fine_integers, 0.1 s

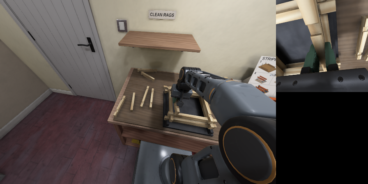R 393 21 953, 0 0 -100, 1 100 0, 15. Base. Camera 17 182 1398, 66 13 -74, 20 -98 0
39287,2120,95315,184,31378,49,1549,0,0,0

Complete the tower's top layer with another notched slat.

39193,2134,94652,44,30608,-50,0,-4,0,-1
